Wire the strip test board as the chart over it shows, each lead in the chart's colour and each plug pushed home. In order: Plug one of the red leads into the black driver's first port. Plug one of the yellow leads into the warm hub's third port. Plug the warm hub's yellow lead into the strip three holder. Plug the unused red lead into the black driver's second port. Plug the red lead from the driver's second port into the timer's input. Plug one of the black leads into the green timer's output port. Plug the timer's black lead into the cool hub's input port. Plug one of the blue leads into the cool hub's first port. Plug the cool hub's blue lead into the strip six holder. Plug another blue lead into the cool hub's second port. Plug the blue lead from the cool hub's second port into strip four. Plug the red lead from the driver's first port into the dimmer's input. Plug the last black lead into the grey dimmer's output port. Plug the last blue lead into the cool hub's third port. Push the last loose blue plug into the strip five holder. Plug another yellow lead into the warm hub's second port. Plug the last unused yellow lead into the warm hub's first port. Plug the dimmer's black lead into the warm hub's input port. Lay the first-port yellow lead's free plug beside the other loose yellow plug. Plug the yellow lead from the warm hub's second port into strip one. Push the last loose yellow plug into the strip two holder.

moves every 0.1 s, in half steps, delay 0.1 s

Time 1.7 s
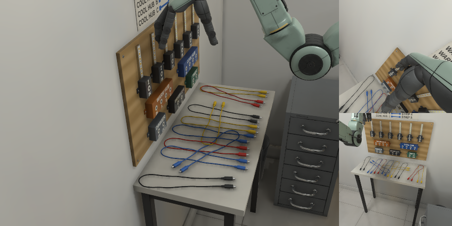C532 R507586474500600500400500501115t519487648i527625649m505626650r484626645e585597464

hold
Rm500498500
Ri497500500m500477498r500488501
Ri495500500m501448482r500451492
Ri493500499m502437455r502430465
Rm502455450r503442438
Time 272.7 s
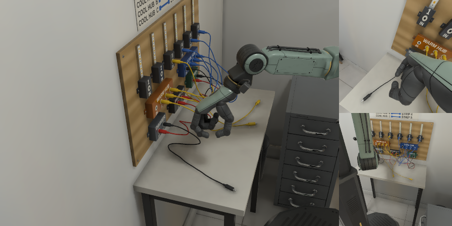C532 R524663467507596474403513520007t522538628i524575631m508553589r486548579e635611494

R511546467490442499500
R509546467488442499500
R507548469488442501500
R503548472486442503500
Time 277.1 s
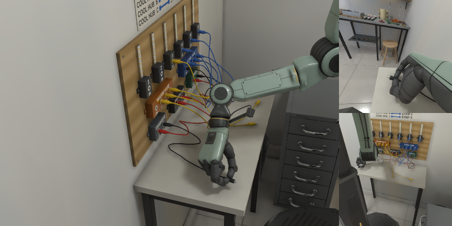C532 R533689449532591475433503426000t523544628i525568630m508554575r486552567e613611492

R500494500
R498484500e500484500
R500476500e498470500
R500476500e498470500
R500486500e500484500
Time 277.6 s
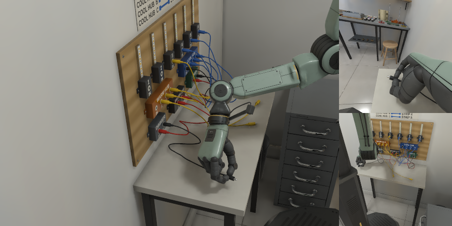C532 R533686449532591475433503426000t523544628i525568630m508554575r486552567e613608492

hold
hold
R500492500504506498500
R500484500508514495500
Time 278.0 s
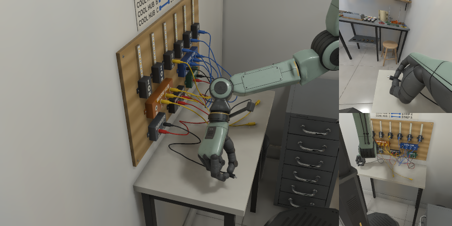C532 R533684449532591475433503426000t523544628i525568630m508554575r486552567e612606492

R498474502511524493500t501509496
R495468507517534488500t502511495i502490494
R491466511519544486500t502513494i502488493
R487468513519552486500t502515492i502485491
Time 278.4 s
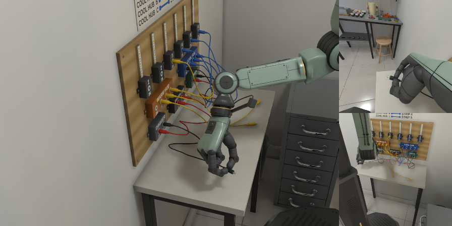C532 R532679450534591477422514440000t523544628i526568630m508554575r486552567e618606492

R483470516519554488500t503517490i502483489
R484472518519554490500t503519489i503482488
R484472520519556490500
R484472522519558492500
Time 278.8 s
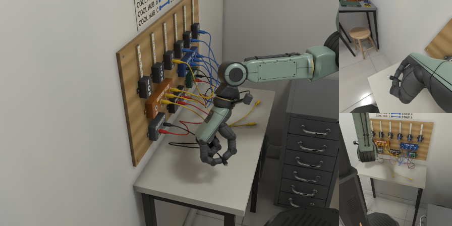C532 R529672453533591476406528478000t523544628i524568630m508554575r486552567e622606492

R482474522520560494500
R482476520520560496500
R482476522520562500500
R482476522520564502500
